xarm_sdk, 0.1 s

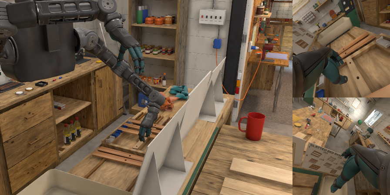R 592 9 590, 0 0 -100, 100 0 0, 96, tips 15 -12 123, 21 106 124, 4 106 125, -13 107 122. L 391 335 96, -2 -4 -100, -30 95 -3, 43, tips 15 -18 124, 23 -75 125, 6 -76 125, -10 -41 66. Base. Camera 1317 -745 866, -61 71 -35, 76 65 2
right.set_servo_cartesian([592.1, 9.3, 590.4, -180.0, 0.0, 90.0])
right.set_gripper_position(850)
right.move_thumb(15.0, -12.0, 123.1)
right.move_index(21.1, 105.6, 124.2)
right.move_middle(4.0, 106.3, 125.3)
right.move_ring(-12.5, 106.7, 121.6)
left.set_servo_cartesian([390.7, 334.6, 96.2, -178.2, -2.0, -162.7])
left.set_gripper_position(381)
left.move_thumb(15.0, -17.6, 124.3)
left.move_index(23.3, -75.4, 125.1)
left.move_middle(6.2, -76.0, 125.2)
left.move_ring(-9.9, -40.6, 65.5)
base.move(0.0, 0.0, 0.0)

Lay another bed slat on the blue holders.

right.set_servo_cartesian([592.1, 9.3, 590.3, -180.0, 0.0, 90.0])
left.set_servo_cartesian([406.3, 283.2, 96.1, -178.3, -1.4, -161.8])
left.set_gripper_position(385)
left.move_thumb(15.1, -17.1, 125.0)
left.move_index(23.4, -75.6, 125.1)
left.move_middle(6.2, -75.7, 125.2)
left.move_ring(-9.9, -40.5, 65.3)
